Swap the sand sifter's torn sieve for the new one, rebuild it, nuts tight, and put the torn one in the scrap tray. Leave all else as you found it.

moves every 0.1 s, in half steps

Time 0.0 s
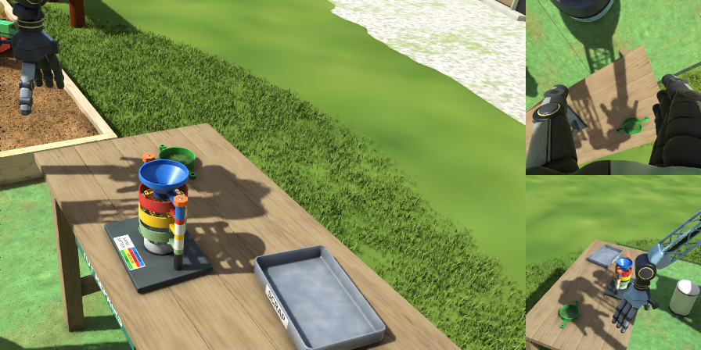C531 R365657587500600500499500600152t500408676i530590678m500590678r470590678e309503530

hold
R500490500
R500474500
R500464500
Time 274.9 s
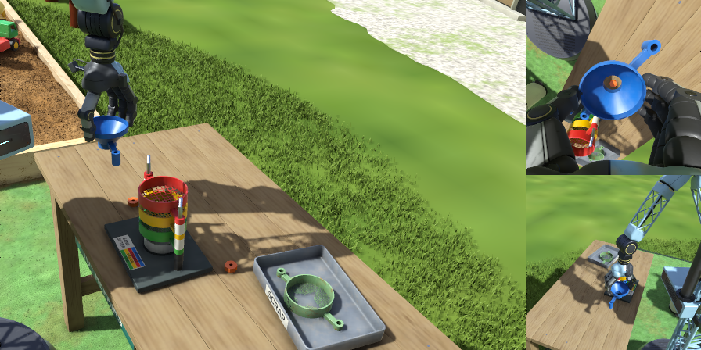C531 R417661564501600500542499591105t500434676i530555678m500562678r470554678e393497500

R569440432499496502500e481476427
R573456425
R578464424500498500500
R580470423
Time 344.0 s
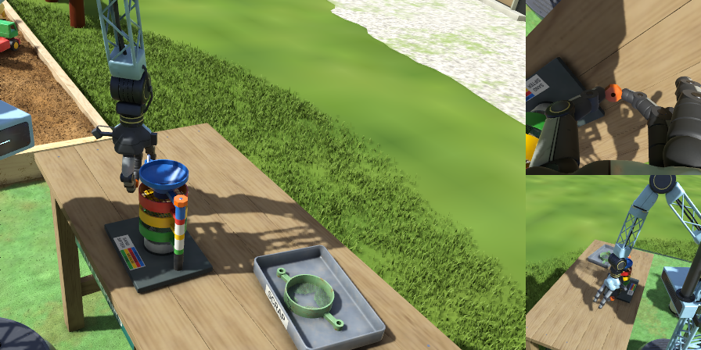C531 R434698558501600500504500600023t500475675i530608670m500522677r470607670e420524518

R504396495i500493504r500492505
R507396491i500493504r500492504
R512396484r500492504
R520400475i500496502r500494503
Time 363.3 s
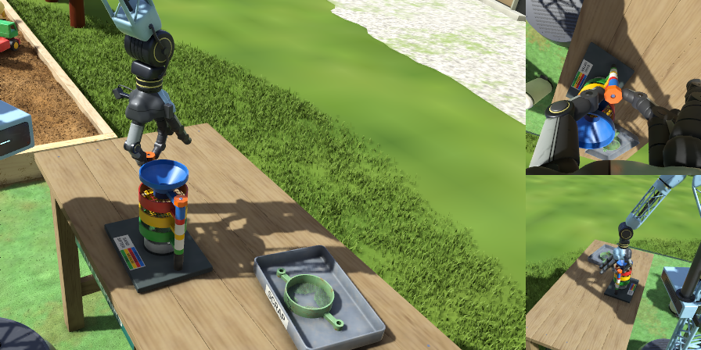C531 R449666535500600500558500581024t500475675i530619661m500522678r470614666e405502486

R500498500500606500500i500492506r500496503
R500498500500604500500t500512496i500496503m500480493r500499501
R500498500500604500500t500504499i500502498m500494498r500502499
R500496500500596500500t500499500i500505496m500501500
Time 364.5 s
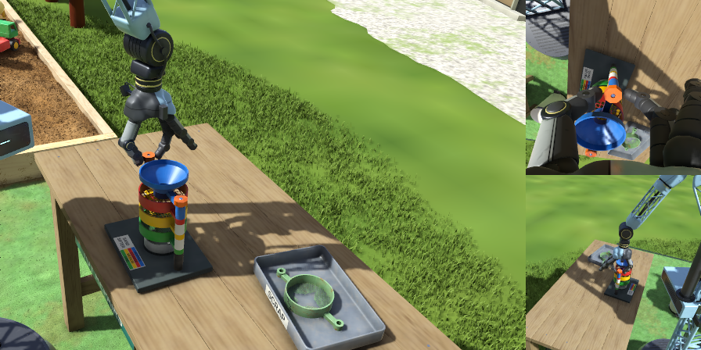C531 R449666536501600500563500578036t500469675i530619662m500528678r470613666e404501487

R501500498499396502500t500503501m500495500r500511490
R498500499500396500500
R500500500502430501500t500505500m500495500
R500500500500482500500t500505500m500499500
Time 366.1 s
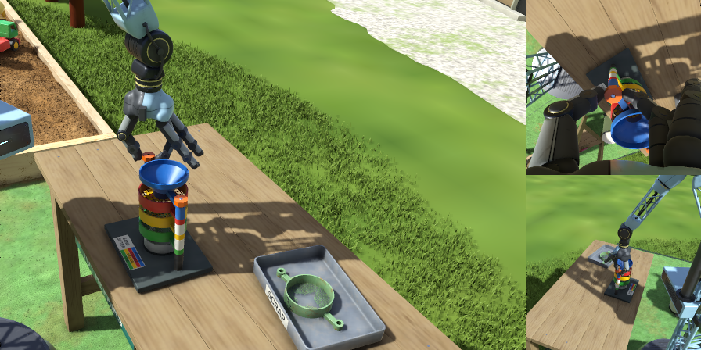C531 R449666535500600500600500495028t500473675i530619662m500524678r470617663e398499497

Rt500496500m500503500
hold
Ri500501499
R500500500500486500500t500499500i500503497m500503500r500505496e507502488
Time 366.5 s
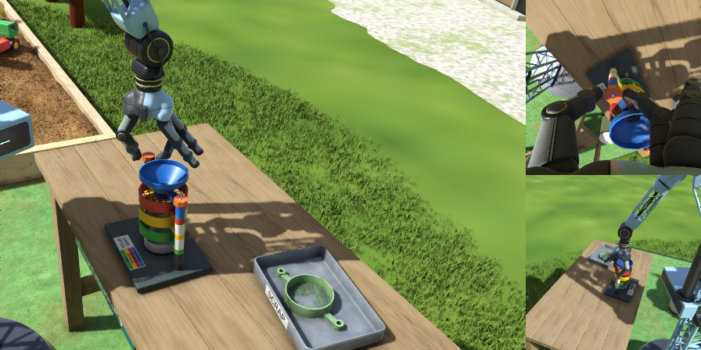C531 R449666535500600500600500497034t500470675i530619662m500527678r470617664e398499497

R500502500500448500500i500505496
R500502497500412500500i500505496r500505496
R500500497499396502500t500499500r500505496
R498500499499396502500i500505496
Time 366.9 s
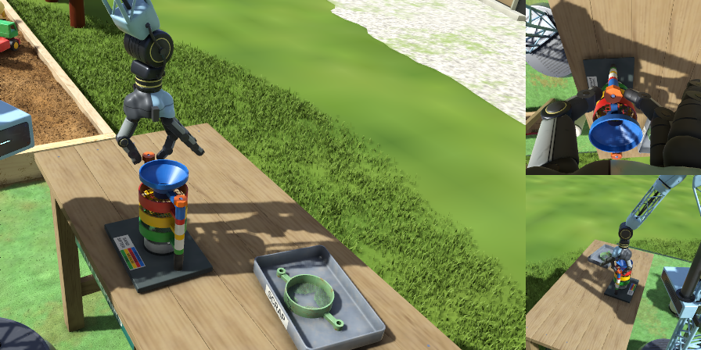C531 R449666535500600500586500551037t500469675i530622660m500529678r470622660e402501490

R500502500500396500500
R500500500500396500500t500501500m500499500r500502498
R500500500500396500500t500504500m500495500
R500500500500398503500
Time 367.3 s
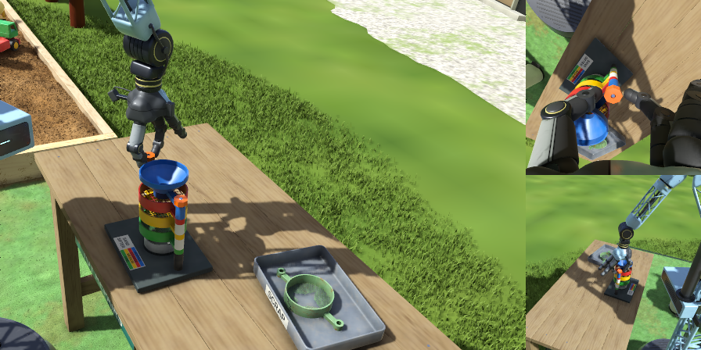C531 R449666535501600500525500597036t500469675i530623659m500528678r470622659e407503482

R501500498500438503500t500504500m500495500
R501500498500492500500t500504500m500496500
R499500502501546498500t500504500m500499500
R500500500500584500500t500502499i500501499m500494498
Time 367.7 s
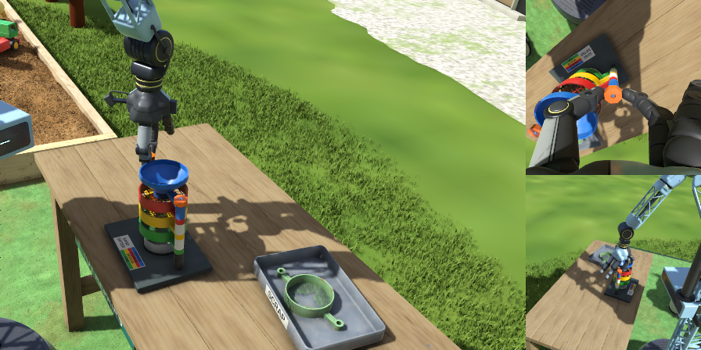C531 R449666536500600500512500599028t500473676i530623659m500524678r470622660e408503480

R498500499500602500500t500509497i500498501m500484494r500499500
R500498500500606500500t500516494i500495504m500473489r500495504
R500498500500606500500t500517494i500492506m500472488r500492506
R498498499500606500500t500518493i500493505m500472488r500494505
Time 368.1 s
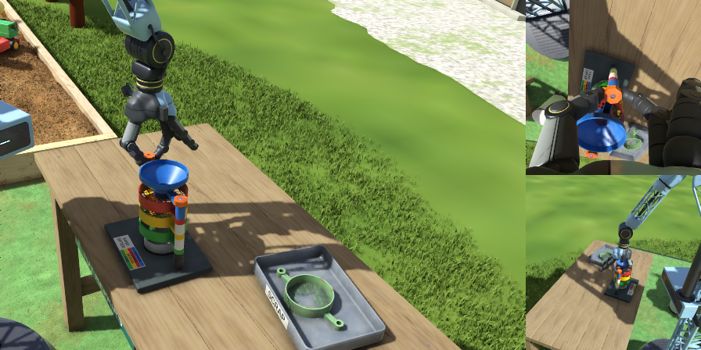C531 R449666535499600500578500562024t500475675i530615666m500522677r470614666e403501489

R498498499500604497500t500509497i500501500m500486495r500501500
R500498500500604497500t500499500i500508494m500501500r500507495
R500496500500580500500
R500498500500530500500t500499500m500501500
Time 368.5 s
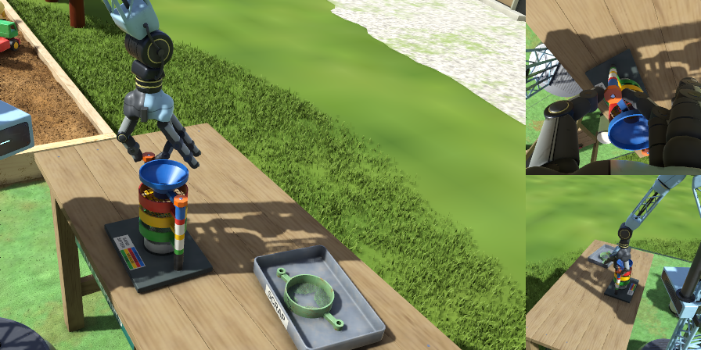C531 R449666535500600500600500495028t500473675i530615666m500524678r470616665e399500497

R500498500500476500500t500499500
R500500500500430500500t500499500m500501500
R501500498500404500500t500496500m500504500
R500500497500394500500m500503500
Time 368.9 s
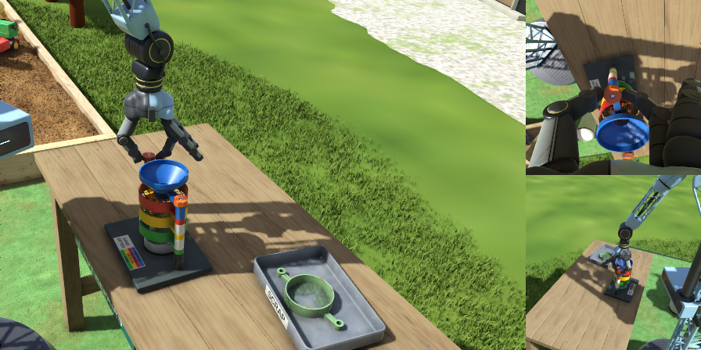C531 R449666535500600500593500536031t500471675i530616664m500525678r470618663e401500492

R498500499499394502500
R498500499499396502500i500503497m500502500r500502499
R500500500500396500500t500501500i500508493m500498500r500507494
R500500500500396500500t500504500m500495500e529514449
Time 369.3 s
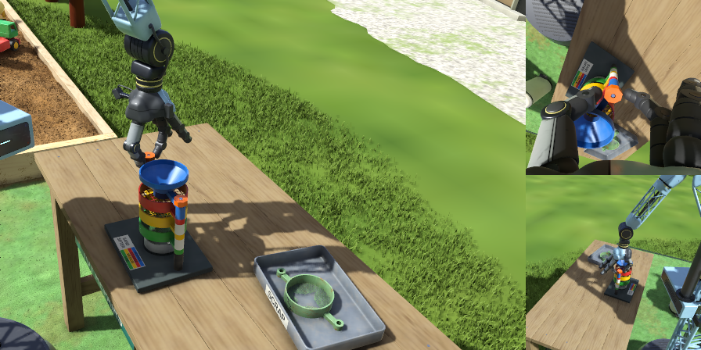C531 R449666535500600500540500592036t500469675i530616664m500528678r470619662e405502484

R500500500500404500500m500495500
Rt500504500m500495500
R498500499500502500500t500504500m500501500r500501499
R497500500500554500500t500501501i500503497m500499500
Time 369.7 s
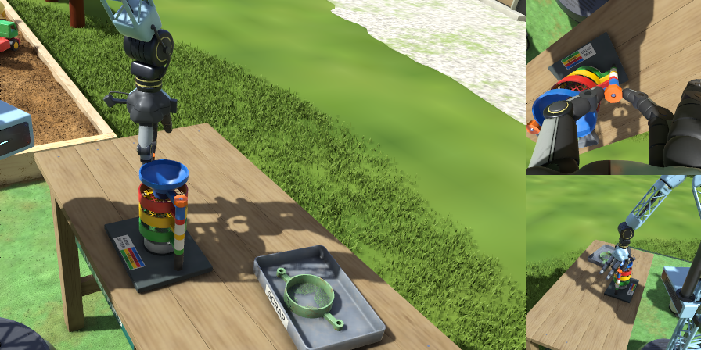C531 R449666536501600500502500600028t500473675i530622660m500525678r470624657e409504478

R498502499502590501500t500504499i500502498m500491497r500499501
R500500500502604501500t500511496i500499501m500479492r500496503
R500498500500606500500t500518493i500495504m500469487r500493506
R498498499498606499500i500492506m500472488r500492507
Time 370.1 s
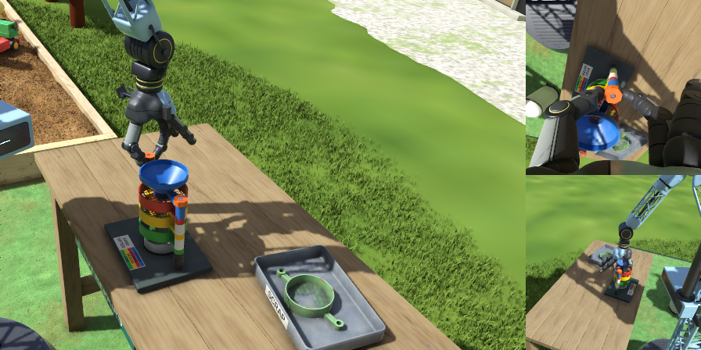C531 R449666535500600500560500580025t500474675i530620661m500522677r470621660e405502486

R498498499498604499500t500516494m500475490r500493505
R500496500501604498500t500507498i500500501m500489496r500499500
R500496500501604498500t500499500i500505496m500501500r500505496
R500496500500572500500i500505496
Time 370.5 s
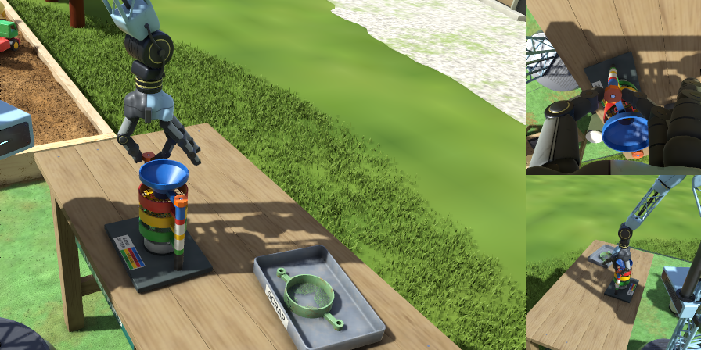C531 R449666535500600500600500504025t500474675i530615665m500522677r470616664e399500495

R499498502500520500500t500499500i500505496m500501500
R500500500500464500500t500499500m500501500
R500500497500422500500t500498500m500502500
R500500500500400500500t500496500m500504500
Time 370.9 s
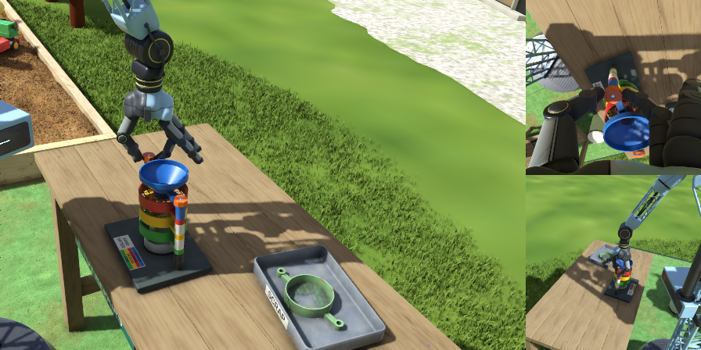C531 R449666535500600500598500521030t500472675i530618663m500525678r470620661e400500494

R500500500500394500500t500496500
R498500499499394502500m500502500
R500500497499396502500t500499500i500504496m500502500r500502498
R501500498500396500500t500503500i500507494m500498500r500504496
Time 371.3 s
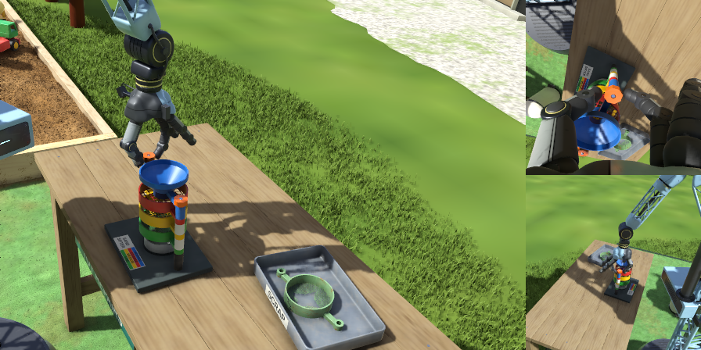C531 R449666535500600500554500584036t500468676i530618663m500528678r470620661e405502485

R500500500500396500500t500504500m500496500
R500500500500410500500t500504500
R500500500500460500500t500504500m500496500
R498500499500514500500t500504500m500496500
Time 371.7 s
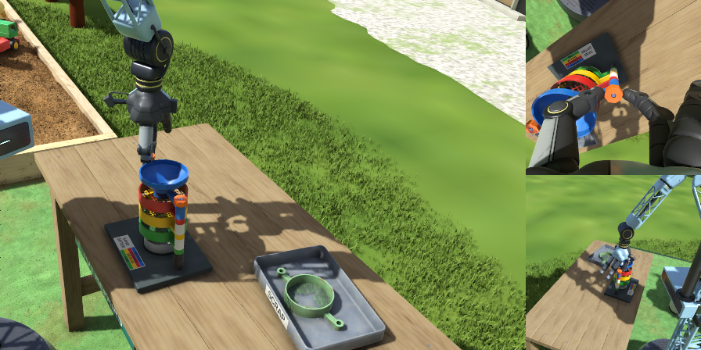C531 R449666535501600500498500600029t500472675i530624657m500525678r470624657e409504478

R498500499500562500500t500501500m500499500
R500500500500594500500t500505498i500498501m500490496r500497503
R500500500500606500500t500512496i500495505m500479492r500494505
R500498500500606500500t500517494i500492507m500471488r500493506
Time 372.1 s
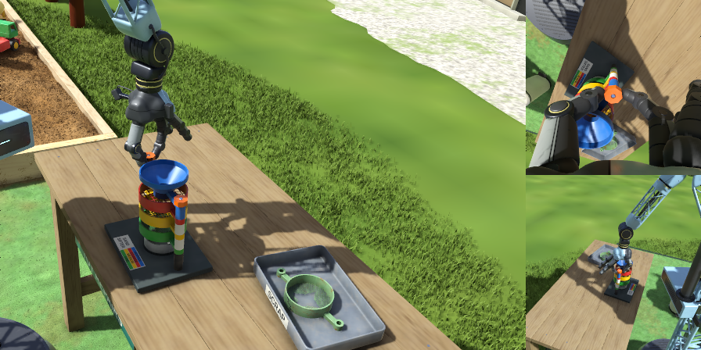C531 R449666535500600500555500583026t500474675i530622659m500523677r470622659e405502486

R500498500501604498500t500517494i500492506m500473489r500492506
R500498500501604498500t500514495i500495504m500478491
R500496500500604500500t500505498i500501499m500492497r500501500
R500498500500602500500t500499500i500506495m500501500r500505496
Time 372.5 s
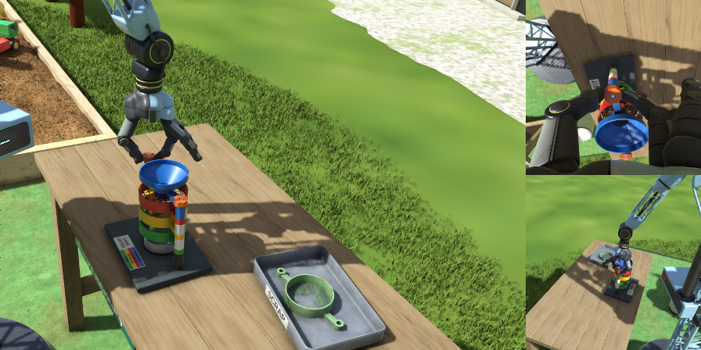C531 R449666535500600500598500520025t500474675i530616664m500522677r470616664e400500494

R500498500500562500500m500501500
R500496500498510499500t500499500m500501500r500502498
R500498500498490499500m500501500
Rt500498500m500503500
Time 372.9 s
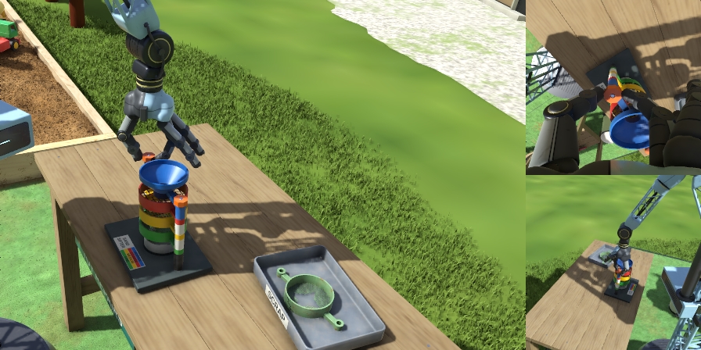C531 R449666535500600499600500496029t500472676i530621660m500524678r470620661e399500497

Rt500497500
hold
R500500497500496500500i500501499m500502500r500502499
R498500499500464500500i500503498m500502500r500503498
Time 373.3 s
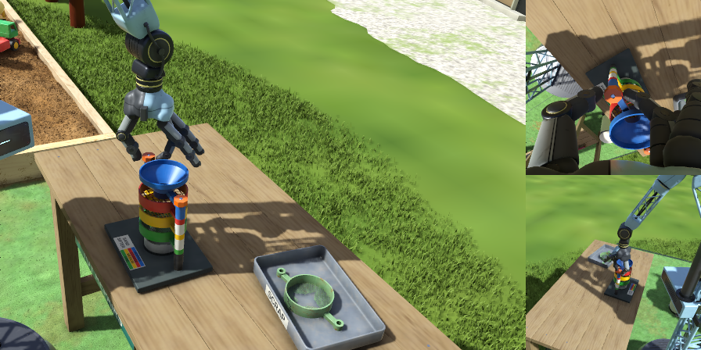C531 R449666535500600499600500498034t500470676i530621660m500527678r470621660e399500497

R498502499500422500500t500499500r500503497
R500502500502400501500i500502498r500502498
R500500500502396501500m500501500r500502498
R500500497500396500500i500501499r500505496
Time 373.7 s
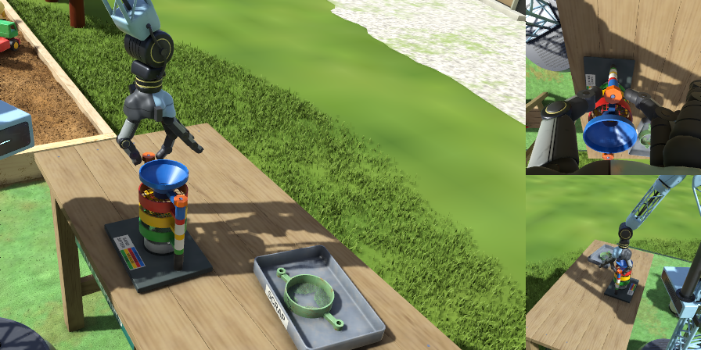C531 R449666536500600500585500552037t500469676i530624658m500529678r470621660e403501489

R498500499500394500500e527512453
R500500500499394502500t500503500m500497500r500502498
R501500498499396502500t500504500m500496500
R500500500500420500500t500504500m500496500
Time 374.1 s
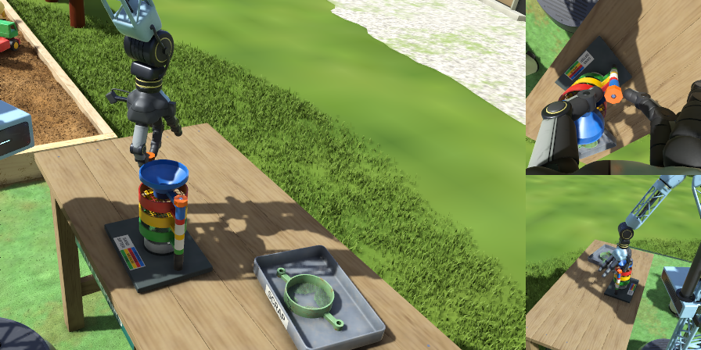C531 R449666535500600499513500599034t500470676i530625657m500527678r470624657e408503480

R500500500500470500500t500504500m500496500
R500500500500526500500t500504500m500496500
R500500500500572500500i500499501m500495499r500499500
R497500500500598500500t500509497i500495504m500485495r500495504
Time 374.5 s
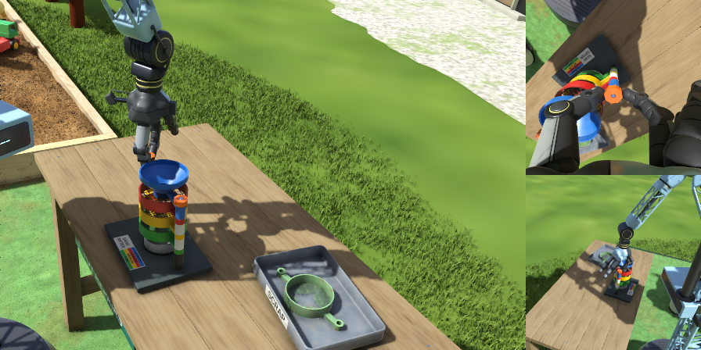C531 R449666535500600500522500597028t500474676i530625657m500525678r470624658e408503481

R497500500501606498500t500515494i500493506m500475490r500493506
R500498500501606498500t500517493i500493506m500472488r500492506
R500498500500604500500t500518493i500492506m500472488r500492506
R500498500500604500500t500513496i500496503m500480493r500496503
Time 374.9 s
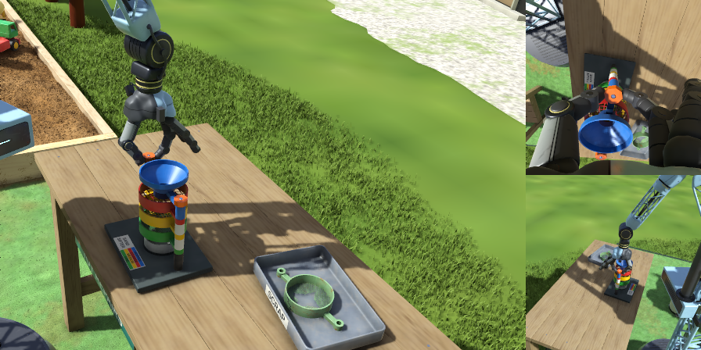C531 R449666535500600500585500553024t500475675i530617663m500523677r470615664e403501490

R500496500501604498500t500504499i500501499m500494498r500503498
R500498500501596498500t500499500i500505496m500501500r500505496
R500498500m500501500
R500498500500498500500t500499500m500501500r500503498
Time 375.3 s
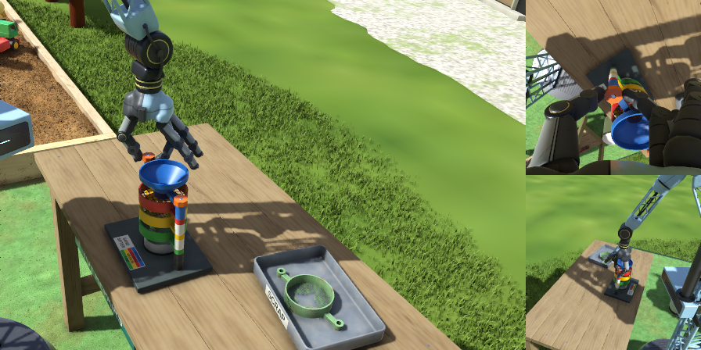C531 R449666535500600500600500493028t500473676i530619662m500525678r470618662e399500497

R500498500498446499500m500501500
R500500500497410500500t500497500m500503500
R500500500499396502500t500496500
R500500497502394501500
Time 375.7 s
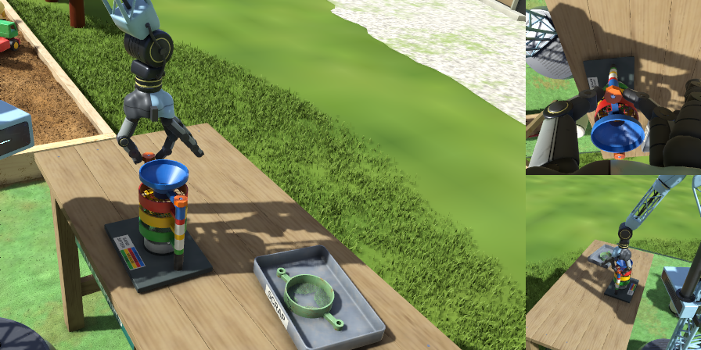C531 R449666536500600499588500547033t500471676i530620661m500527678r470620661e402500491

R500500497502394501500t500498499
R498500499500396500500t500500501i500505496m500499500r500505496
R500500500500396500500t500504500m500496500
R500502500499396502500m500495500e528518451
